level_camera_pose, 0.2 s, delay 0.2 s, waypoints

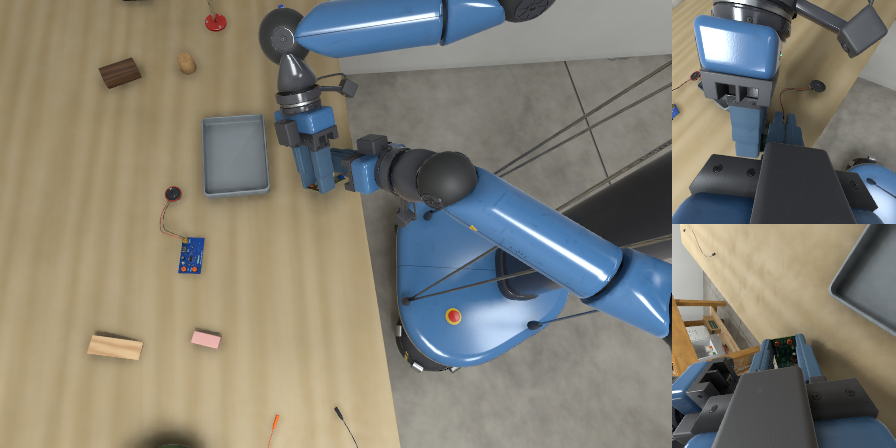R 10 617 282, 23 71 -67, -62 64 46, 34. L 37 609 321, -62 64 46, 76 33 56, 5. Camera 650, 6 95 32, 100 -7 0
R503654320523571433438564546034 L509652330438564546576533556005

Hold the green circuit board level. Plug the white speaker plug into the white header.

R503655320524571433438564545025 L509653330438564545576533556000
